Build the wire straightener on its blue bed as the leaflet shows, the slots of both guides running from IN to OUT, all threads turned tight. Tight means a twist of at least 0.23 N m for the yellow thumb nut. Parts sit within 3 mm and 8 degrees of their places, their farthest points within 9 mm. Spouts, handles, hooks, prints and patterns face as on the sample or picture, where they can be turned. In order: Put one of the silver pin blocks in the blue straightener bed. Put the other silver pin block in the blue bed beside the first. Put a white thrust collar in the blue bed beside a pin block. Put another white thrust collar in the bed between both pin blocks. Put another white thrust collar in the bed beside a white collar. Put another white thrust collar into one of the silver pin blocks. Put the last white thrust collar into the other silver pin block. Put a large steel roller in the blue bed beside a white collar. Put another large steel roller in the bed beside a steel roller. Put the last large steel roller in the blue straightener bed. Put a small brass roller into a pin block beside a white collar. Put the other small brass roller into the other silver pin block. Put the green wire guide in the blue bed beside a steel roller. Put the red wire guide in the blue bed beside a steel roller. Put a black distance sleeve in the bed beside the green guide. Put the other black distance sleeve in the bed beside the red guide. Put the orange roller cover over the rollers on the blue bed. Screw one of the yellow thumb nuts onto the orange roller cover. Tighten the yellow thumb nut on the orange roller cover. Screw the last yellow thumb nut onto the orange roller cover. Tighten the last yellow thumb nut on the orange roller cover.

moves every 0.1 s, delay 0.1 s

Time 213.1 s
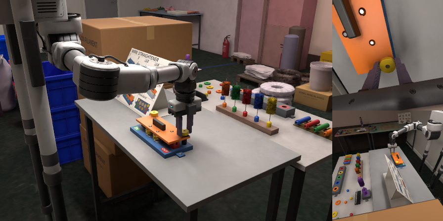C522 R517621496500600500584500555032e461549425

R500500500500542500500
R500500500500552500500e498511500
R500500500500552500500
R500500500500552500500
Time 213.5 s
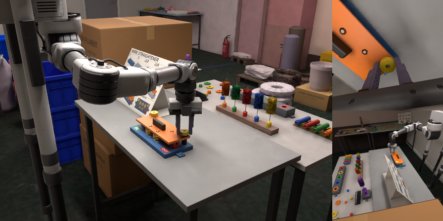C522 R517621496500600500600500491032e460553425

R500500499500552500500
R500499499500552500500
R500499500500552500500e498511500
R500499500500553500500
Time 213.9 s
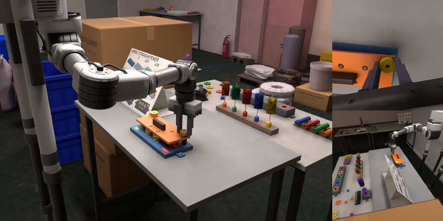C522 R517621496500600500566500425032e459556425

R500499500500553500500
R500499499501552500500
R500499499501552500500e497512501
R500499500500552500500
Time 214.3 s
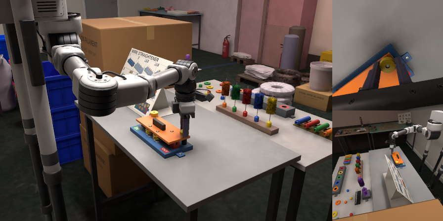C522 R517621496500600500496500400032e459560426

R500499500500552500500e497514501
R500499500501552500500
R500499499501551500500
R500499499501546500500
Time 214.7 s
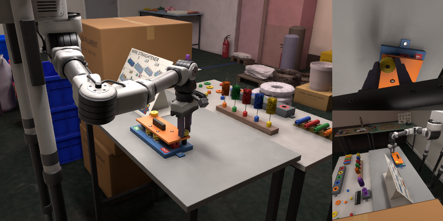C522 R517621496500600500429500430032e458566427

R500499499500538500500
R500499500500526500500e498508501
R500499500500516500500
hold
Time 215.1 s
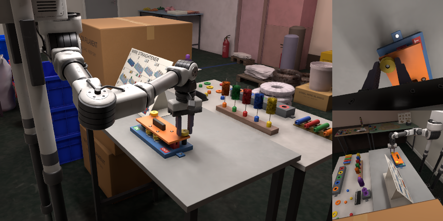C522 R517621496500600500407500463032e457569427

R500499500500503500500
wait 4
R500498500
hold
hold
R500498500500511500500
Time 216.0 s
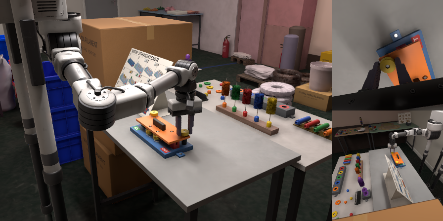C522 R517621496500600500406500465032e457569427

R500498499500519500500
R500498499500519500500
R500498500500514500500
R500498500500508500500
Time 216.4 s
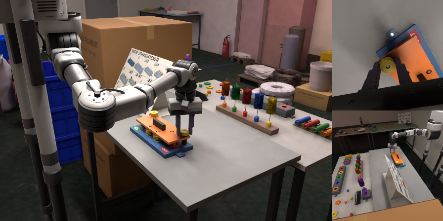C522 R517621496500600500401500487033e457570428

hold
hold
R500498500500502500510
R500498500500501500507
hold
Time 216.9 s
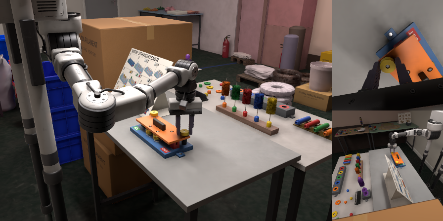C522 R517621496500600500401500489032e457571428

hold
hold
hold
R500499500
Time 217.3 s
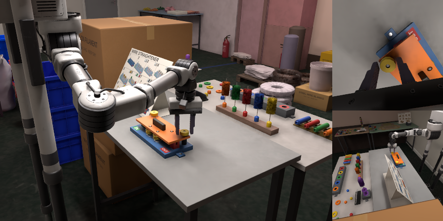C522 R517621496500600500401500489039e457570428

R500491500
R500481500
R499471500e505476496
R499465500e506467495
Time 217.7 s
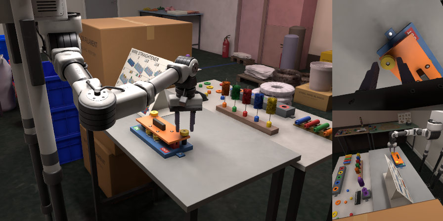C522 R517615496500600500401500490039e458565427

R500462500e506466496
R500464501e504463496
R500472501e503469498
R500481500e501483499
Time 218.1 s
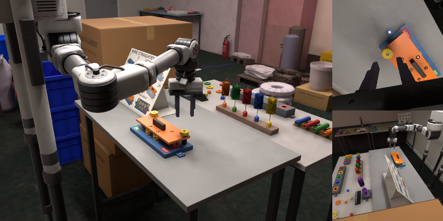C522 R517600496500600500401500490039e460551425

R500491500e501493500
R500497500e499498498
hold
hold
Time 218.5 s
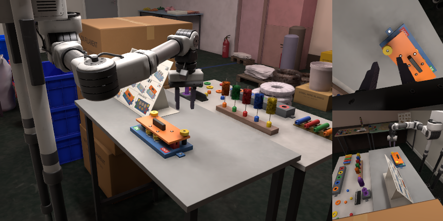C522 R517597496500600500401500490039e460549425

hold
hold
hold
hold
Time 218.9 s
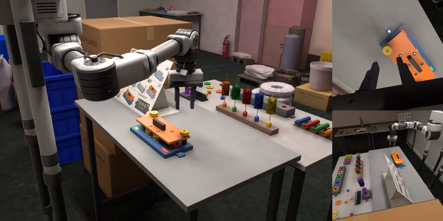C522 R517596496500600500401500490039e460549425

hold
hold
hold
hold
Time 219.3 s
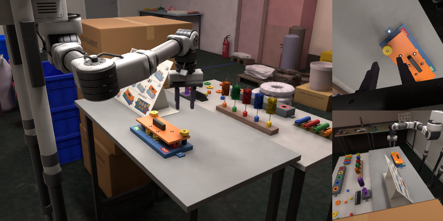C522 R517597496500600500401500490039e460549425

hold
hold
hold
hold
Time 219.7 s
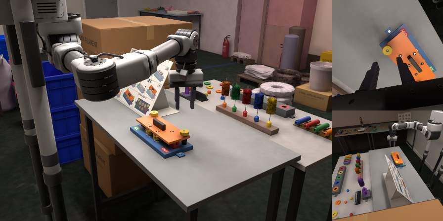C522 R517597496500600500401500490039e460549425

done
